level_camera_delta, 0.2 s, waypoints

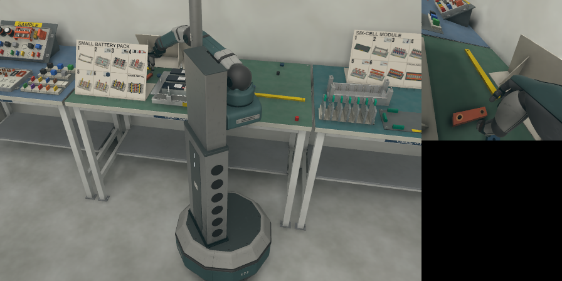R -376 1056 2011, -19 98 -7, -37 0 93, 29, tips 15 16 124, 15 78 126, 6 43 74. Base. Camera 1947, -1 63 78, 100 1 0

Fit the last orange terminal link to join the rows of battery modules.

R493508494500498500501t500500500i500500500m500500499 B500500500
